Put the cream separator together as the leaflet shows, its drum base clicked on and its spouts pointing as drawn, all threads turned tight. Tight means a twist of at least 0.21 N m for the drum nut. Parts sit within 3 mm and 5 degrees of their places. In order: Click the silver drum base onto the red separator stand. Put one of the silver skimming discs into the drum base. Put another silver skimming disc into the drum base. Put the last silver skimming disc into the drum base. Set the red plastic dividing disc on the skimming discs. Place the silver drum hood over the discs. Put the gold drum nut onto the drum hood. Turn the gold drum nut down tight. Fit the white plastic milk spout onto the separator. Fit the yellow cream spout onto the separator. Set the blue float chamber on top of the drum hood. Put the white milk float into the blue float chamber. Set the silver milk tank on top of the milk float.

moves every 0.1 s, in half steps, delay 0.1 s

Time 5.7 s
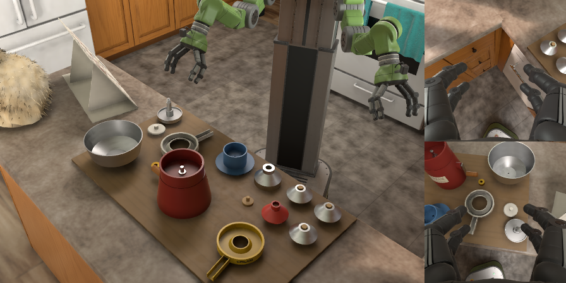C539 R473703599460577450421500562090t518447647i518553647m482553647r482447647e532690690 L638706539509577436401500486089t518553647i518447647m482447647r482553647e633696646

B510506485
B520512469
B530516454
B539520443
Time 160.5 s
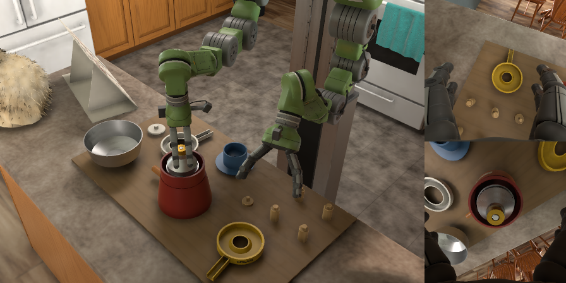C539 R476706507500600500515500401126t519399627i518600630m482602629r482399629e505666574 L533703462470577443411500546126t518574647i518425646m482425646r482574646e587703547

R496492555498418499500t500512510i500487508m500487508r500513508
R494502563500408500500t500512509i500488508m500487508r500513508
R494510563502404501500t500504503i500493505m500492506r500507505
R494518563503404499500t500504502i500495502m500495502r500505502
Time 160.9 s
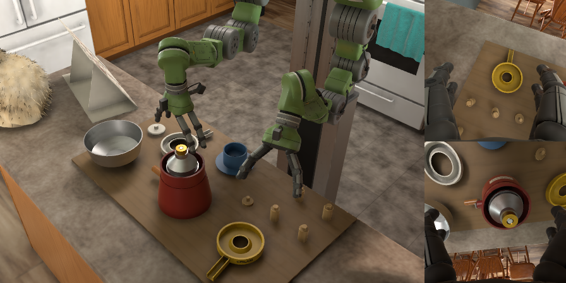C539 R475703516500600499566499425126t519411637i518589637m482590636r482410636e507665583 L533703462470577443411500546126t518574647i518425646m482425646r482574646e587703547

R492522562501404498500t500500501i500498501m500499501r500501501
R494522559501402498500t500503503i500497502m500496503r500504503e508512546
R494524559502404501500t500503503m500498502r500502502e510522543
R496526560502404501500t500503502i500500501m500499501r500501501e510530540 Le498500496
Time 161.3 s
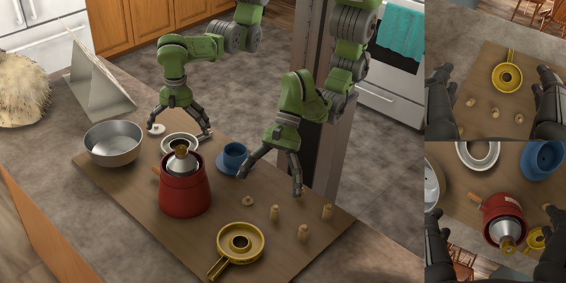C539 R473708531501600500600499499126t519414640i518584640m482586640r482415640e510668597 L533703462470577443411500546126t518574647i518425646m482425646r482574646e587703547

R495526557500404500500t500508503i500491504m500490504r500510504
R496528555501402498500t500501501i500499501m500499501r500501501
R496532555503402499500
R494534554502404501500m500503499
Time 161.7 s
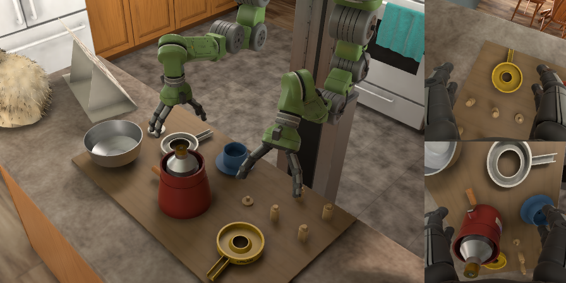C539 R472715543501600500575499567126t519419642i518580643m482581642r482420642e512673607 L533703462470577443411500546126t518574647i518425646m482425646r482574646e587703547

R494534554500404500500
R495536553500402500500
R496538551500402500500
R497542546500402500500
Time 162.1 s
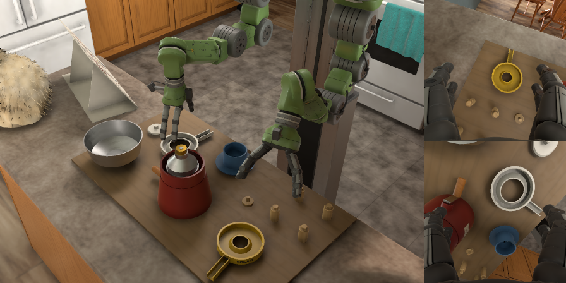C539 R470722553500600500520500598126t519417642i518582642m482583642r482417642e514680613 L533703462470577443411500546126t518574647i518425646m482425646r482574646e587703547

R496544544502404501500
R498544540502406501500
R498544536500412500500
R499542527500426500500
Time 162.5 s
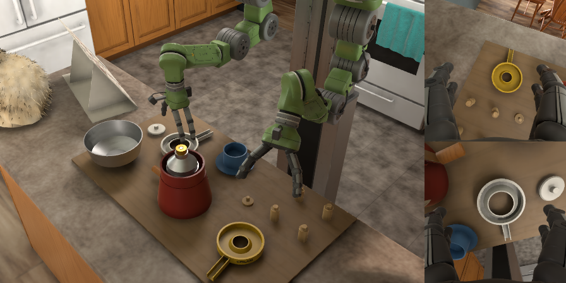C539 R469732563500600500442499581126t519417642i518582642m482583641r482417642e518687622 L533703462470577443411500546126t518574647i518425646m482425646r482574646e587703547

R499536518500444500500
R500526509500468500500
R502518505
R502510501
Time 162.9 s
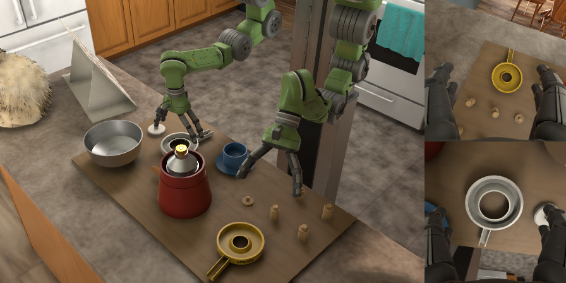C539 R469740567500600500417500556126t519417642i518582642m482583641r482417642e520689624 L533703462470577443411500546126t518574647i518425646m482425646r482574646e587703547

hold
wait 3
R501498503
R502498501
hold
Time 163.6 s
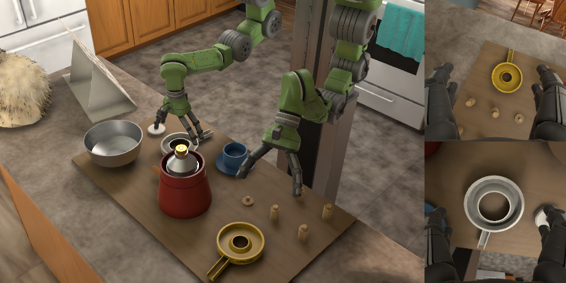C539 R469741566500600500418500557126t519417642i518582642m482583641r482417642e520690624 L533703462470577443411500546126t518574647i518425646m482425646r482574646e587703547

hold
hold
R501516503
R499534502
R500542500
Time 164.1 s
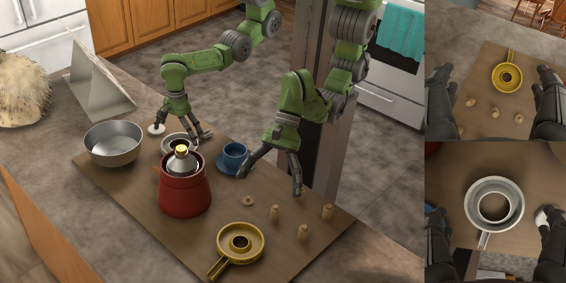C539 R469743566500600500418500557126t519417642i518582642m482583641r482417642e519691624 L533703462470577443411500546126t518574647i518425646m482425646r482574646e587703547

R500544500
R499538502498498499500
R499528502t500506503i500496502m500497502r500504502
R502520501t500512505i500491505m500492505r500509505e500524500 Le498498499
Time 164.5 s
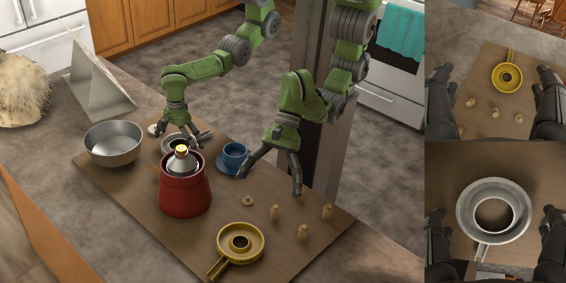C539 R468751566500600500417500556126t519417642i518582642m482583641r482417642e519695624 L533703462470577443411500546126t518574647i518425646m482425646r482574646e587703547

R502512501t500515504i500487504m500488505r500513505
R501504503t500510502i500488503m500487503r500512503
Rm500490501r500509501
Rt500497499i500498500m500499500r500503500
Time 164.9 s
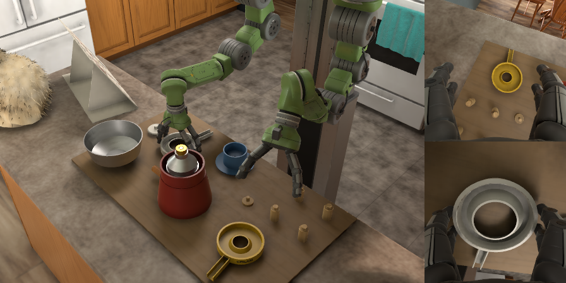C539 R468755566500600500417500556123t519431646i518570646m482571646r482429646e519698624 L533702462470577443411500546126t518574647i518425646m482425646r482574646e587703547

Rt500494499i500493503m500494503r500508503
Rt500499500i500485504m500485505r500516505
Rt500504502i500479505m500479506r500521506
Rm500481504r500521505
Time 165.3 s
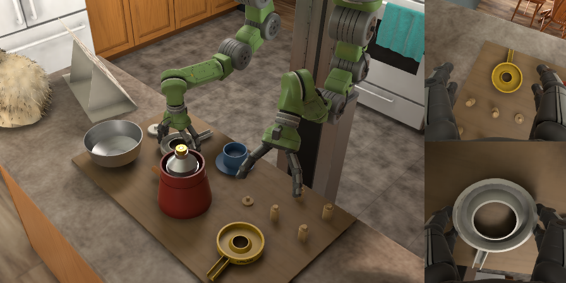C539 R468755566500600500417500556123t519427646i518567647m482568647r482429646e519698624 L533703462470577443411500546126t518574647i518425646m482425646r482574646e587703547

R502496501r500523505
R502486501500500500500i500484503r500523505
R502470501500504500500
R503454499500514500500m500485503
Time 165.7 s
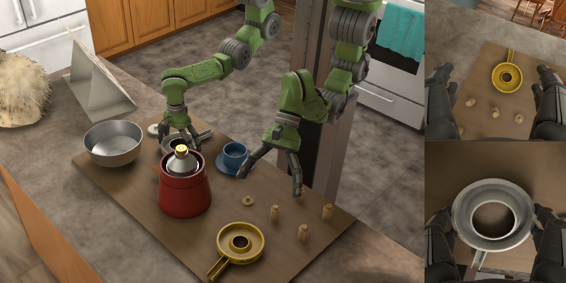C539 R468753566500600500417500556121t519428646i518565648m482566648r482428646e519697624 L533703462470577443411500546126t518574647i518425646m482425646r482574646e587703547

R502438497500524500500
R502422488500534500500
R504410477500540500500
R505406466500542500500
